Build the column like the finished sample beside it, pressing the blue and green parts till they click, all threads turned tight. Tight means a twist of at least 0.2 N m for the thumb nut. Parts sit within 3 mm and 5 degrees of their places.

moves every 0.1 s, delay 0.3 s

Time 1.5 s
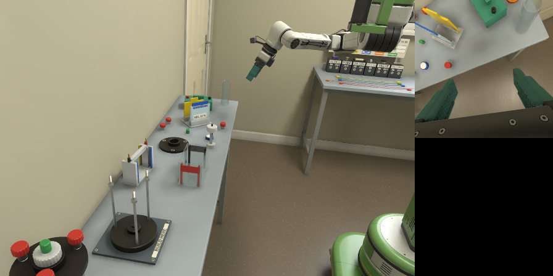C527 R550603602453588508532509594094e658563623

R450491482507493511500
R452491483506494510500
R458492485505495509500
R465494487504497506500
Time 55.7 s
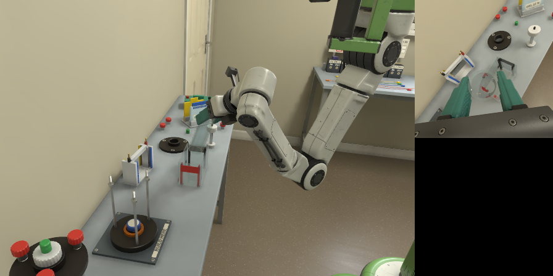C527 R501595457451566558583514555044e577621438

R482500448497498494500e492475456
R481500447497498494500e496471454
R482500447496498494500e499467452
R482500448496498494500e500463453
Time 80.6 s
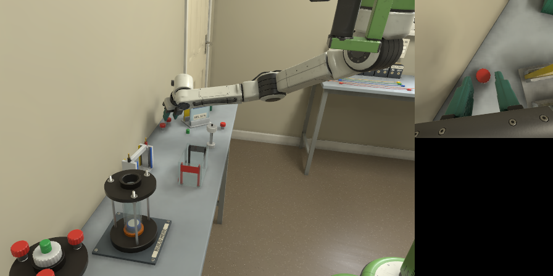C527 R463649576471582549586500551037e559587522

R500500500
R500500500500500500483
hold
hold
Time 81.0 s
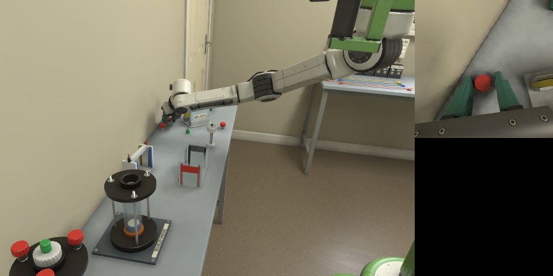C527 R462652578471582549586500551037e557587520

hold
hold
hold
hold
R500499500500500500494
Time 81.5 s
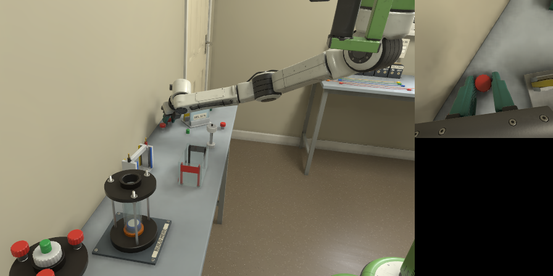C527 R462652578471582549586500551025e557587520

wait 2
R503490492
R505479482e521504513
R505473470
R503473462
R502473456
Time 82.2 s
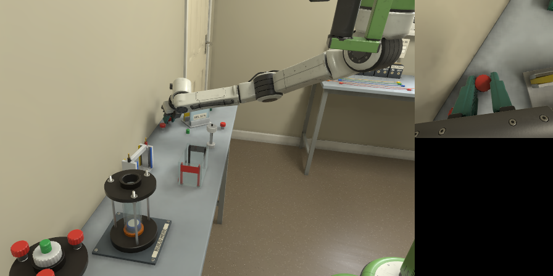C527 R463648575471582549586500551024e561588523

R503472454
R502471453500500500500
R502472453
R501473453500499500500
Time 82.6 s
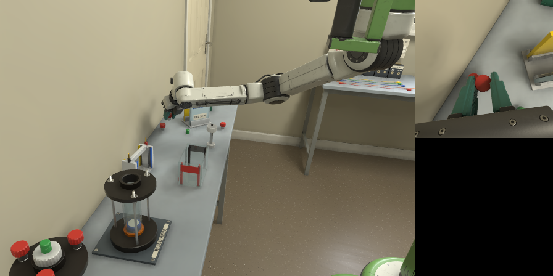C527 R465637558470582549586500551024e567591525

R500474452500497500500
R498475450500494500500e493498496
R496477449500492499500e491496496
R495479449500490499500
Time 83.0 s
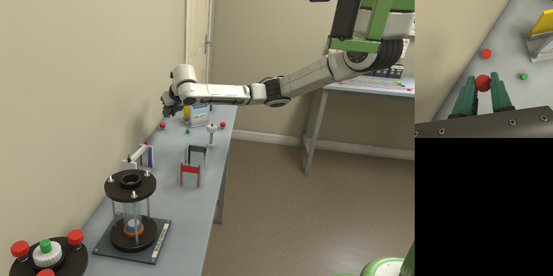C527 R466625538469582549585500553024e567593523

R493482448499488500500
R492482447500486500500
R492483447500485500500
R492484447500485500500
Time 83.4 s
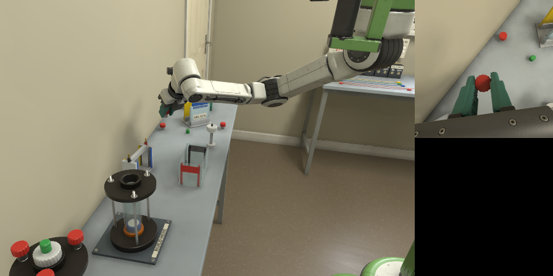C527 R465617516463582544576500565024e563592521

R492484447500485500500
R492483447500484500500
R492483447499484500500
R492483447499485500500
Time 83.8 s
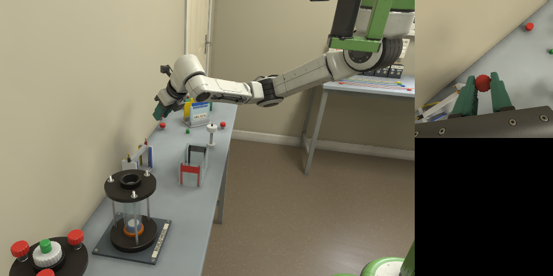C527 R463610494454582535561500580024e557590517

R492484446500485500500
R492484447500485500500
R492484447500485500500
R492485447500486500500
